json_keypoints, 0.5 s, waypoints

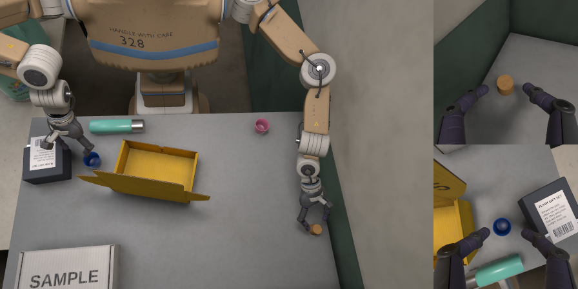R 391 -247 153, 24 -10 -97, -39 -92 0, 49, tips 0 -33 146, 0 33 147. L 652 508 54, 68 27 -68, 37 -93 0, 54, tips 0 35 146, 0 -35 146. Base. Camera 690 76 960, -34 12 -93, 8 99 10
{"right": {"points": [362.6, -234.6, 268.4, 405.0, -214.7, 152.6, 377.9, -278.6, 152.5], "thumb": [0.0, -33.3, 145.8], "index": [0.0, 32.7, 146.7]}, "left": {"points": [569.5, 474.7, 135.4, 665.5, 473.4, 54.5, 637.8, 541.9, 54.3], "thumb": [0.0, 35.3, 146.3], "index": [0.0, -35.2, 146.4]}, "base": [0.0, 0.0, 0.000]}

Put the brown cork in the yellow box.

{"right": {"points": [363.7, -235.1, 268.4, 406.1, -215.0, 152.6, 378.9, -279.0, 152.5], "thumb": [0.0, -33.4, 145.8], "index": [0.0, 32.8, 146.6]}, "left": {"points": [588.0, 480.8, 103.4, 684.4, 479.4, 22.9, 656.8, 548.0, 22.7], "thumb": [0.0, 35.4, 146.3], "index": [0.0, -35.3, 146.4]}}
